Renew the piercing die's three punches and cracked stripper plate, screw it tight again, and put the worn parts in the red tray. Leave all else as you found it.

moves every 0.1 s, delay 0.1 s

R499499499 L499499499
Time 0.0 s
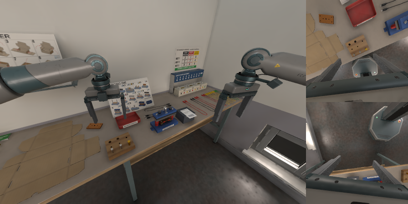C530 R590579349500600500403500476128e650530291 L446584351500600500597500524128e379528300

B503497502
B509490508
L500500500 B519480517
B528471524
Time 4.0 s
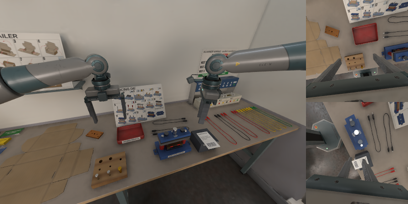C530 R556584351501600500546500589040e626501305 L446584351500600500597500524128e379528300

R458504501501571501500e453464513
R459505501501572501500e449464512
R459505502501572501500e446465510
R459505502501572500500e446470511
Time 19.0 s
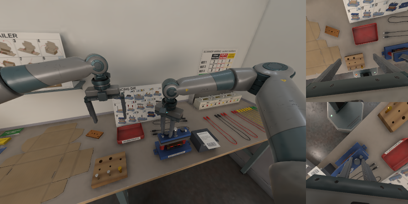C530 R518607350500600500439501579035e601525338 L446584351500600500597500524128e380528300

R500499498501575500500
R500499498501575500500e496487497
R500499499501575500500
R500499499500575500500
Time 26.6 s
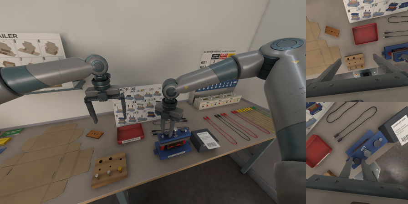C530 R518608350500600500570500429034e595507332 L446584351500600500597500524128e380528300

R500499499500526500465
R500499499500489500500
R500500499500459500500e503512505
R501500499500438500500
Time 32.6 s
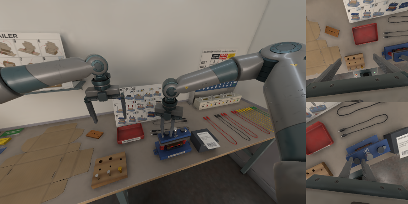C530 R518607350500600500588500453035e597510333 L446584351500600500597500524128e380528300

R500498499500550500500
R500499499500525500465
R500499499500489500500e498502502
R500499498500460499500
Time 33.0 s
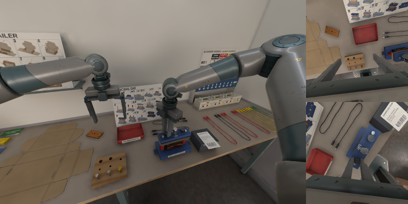C530 R518607350500600500568500427024e596508332 L446584351500600500597500524128e380528300

R500499498501440500500
R500499498500431500500
R500499498500428500500e505518507
R500499499500428500500
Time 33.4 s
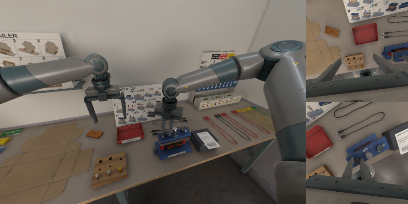C530 R518607350500600500598500483024e597512334 L446584351500600500597500524128e379528300

R500499499500428500500
R500499499500428500500e504516506
R499499499500427500500
R499499498500427500500
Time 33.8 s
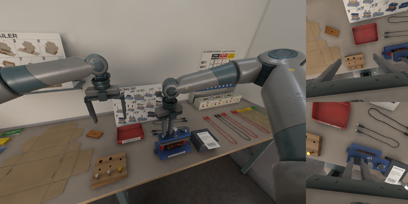C530 R518607350500600500575500566024e599517336 L446584351500600500597500524128e379528300

R499499498500427500500e502515505
R499499498500427500500
R499499498500427500500e501513504
R499499498499428500500
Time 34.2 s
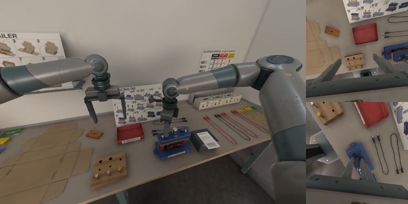C530 R518607350500600501504499600024e600522337 L446584351500600500597500524128e379528300

R499499498499428500500e500512504
R499499498499428500500
R499499498500427500500
R499499497500427500500e500512504
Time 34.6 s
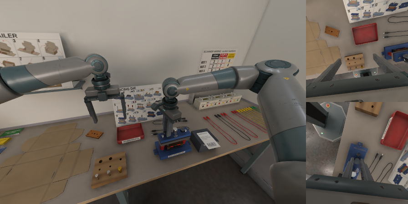C530 R518607350500600500439500579024e601526338 L446584351500600500597500524128e379528300

R499499497500427500500
R499499497499427499500
R499499497499427499500e499511504
R499499497499427499500
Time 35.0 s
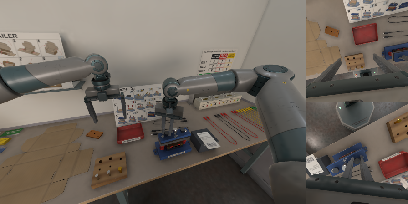C530 R518607350500600501401500510024e602529339 L446584351500600500597500524128e379528300

R499499498499428500500
R499499498499428500500e500509503
R500499498499428500500
R500499497500431500500
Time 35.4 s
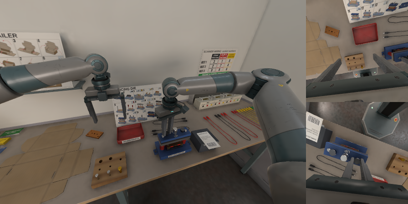C530 R518607350500600500423500436024e602532339 L446584351500600500597500524128e379528300

R500498498500449500500
R500497498
hold
hold
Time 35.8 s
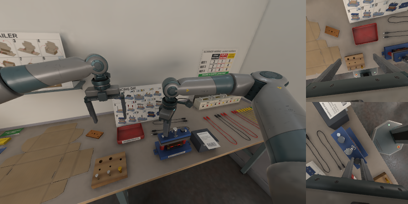C530 R518606350500600500458500409024e603534340 L446584351500600500597500524128e380528300

hold
hold
hold
R500500498
R500500498500500500512
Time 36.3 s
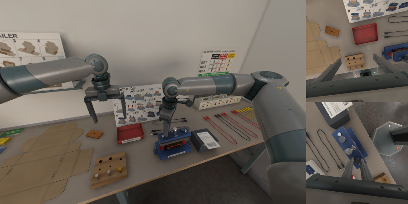C530 R518606350500600500458500409024e603534340 L446584351500600500597500524128e380528300

R500501498
hold
hold
hold
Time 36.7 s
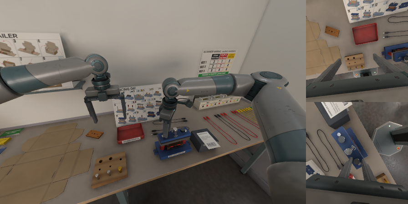C530 R518607350500600500459500409036e603534340 L446584351500600500597500524128e380528300

hold
R500498499500504500500
R500494499500522500500e498493499
R501490499500544500500e497489498
R501487500500561500500e497485497
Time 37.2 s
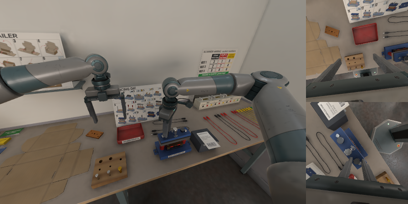C530 R518606350500600500442500419036e603533339 L446584351500600500597500524128e380528300

R501485499500569500500e499484496
R501485499500572500500e499482495
R502485499500573500500e498483495
R504487500500573500500e501483494
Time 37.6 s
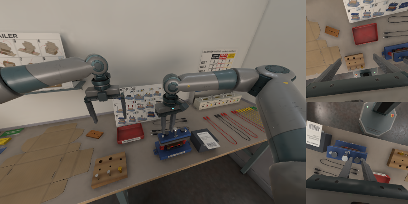C530 R519601350500600500402500483036e603527338 L446584351500600500597500524128e380528300

R508489501500573500500e504486493
R512492503500573500500e508487491
R516495504500574500500e511490490
R518496505500574500500e513491489
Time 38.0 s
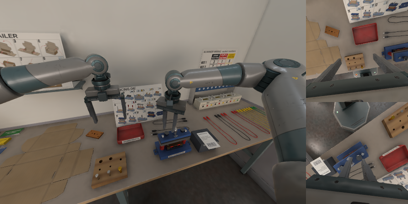C530 R522599351500600500420500559036e605522335 L446584351500600500597500524128e380528300

R520497505500573500500e513492489
R520497504500573500500e513492489
R520497504500573500500e513492489
R519498504500573500500e512492489
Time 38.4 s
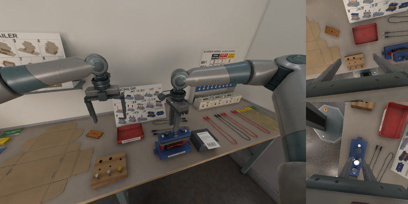C530 R528598353500600500488500599036e610519331 L446584351500600500597500524128e379528300

R519499505501573500500e512493489
R518500505501573499500e510493490
R518500505500573499500e508493491
R519500505500573500500e509493490
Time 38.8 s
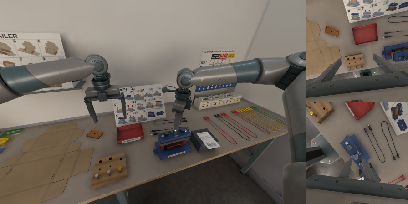C530 R534598355500600500563500577036e614517327 L446584351500600500597500524128e379528300

R518500504500573500500e509493490
R516501503501574500500e507493491
R513504503500574500500e503493494
R509506502500573500500e499492496
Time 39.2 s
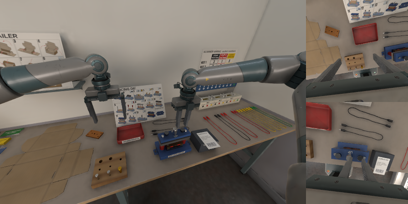C530 R540599356500600500600500507036e617515324 L446584351500600500597500524128e379528300

R506509501500573500500
R503510500500573499500
R502511499500573499500
R502511499500573499500e491490501
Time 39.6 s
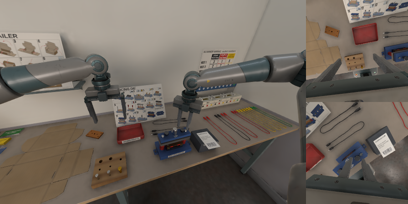C530 R542602357500600500574500433036e616512323 L446584351500600500597500524128e379528300

R502512499501570500500e492490500
R501513499501551500500e494497503
R500514499500529500500e498507506
R500511499e500513507
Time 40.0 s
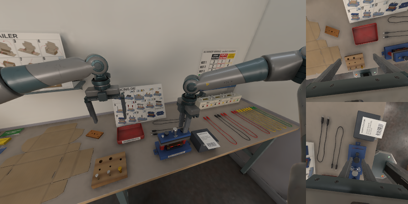C530 R542607357500600500519500402036e615511323 L446584351500600500597500524128e379528300

R500507499500504500464e502514506
Re503513505
hold
hold
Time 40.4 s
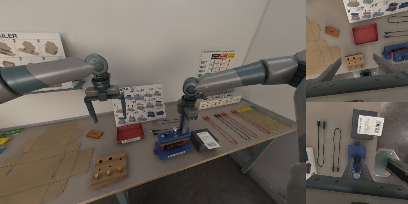C530 R542608357500600500517500402024e616514324 L446584351500600500597500524128e379528300

hold
hold
R499500498500476500500e506521506
R499500498500453500500
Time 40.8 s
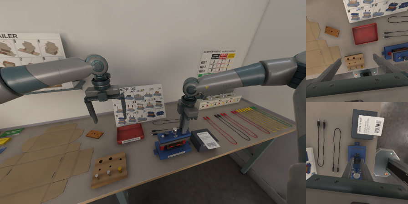C530 R542608357500600500521500402024e617516324 L446584351500600500597500524128e379528300

R500500498500434500500
R500500498500427500500
R500500498500425500500e502514504
R500500498500424500500
